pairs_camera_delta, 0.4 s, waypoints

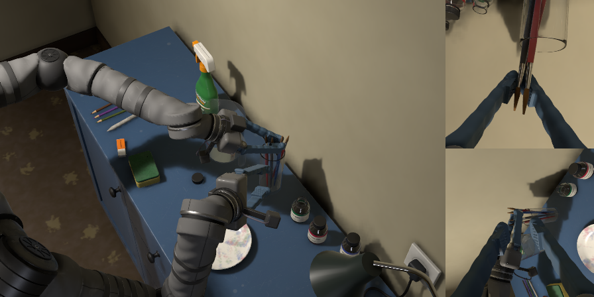R 81 67 1252, 46 -23 86, 1 97 26, 30. L 133 -11 1463, 87 21 44, -11 -80 59, 5. Camera 2131, -2 -64 -77

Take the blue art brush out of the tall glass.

R: position x=+0 y=+0 z=+0 | L: position x=+4 y=-92 z=-125 rotation rx=-0.4 ry=+0.0 rz=+0.0 grip=-5
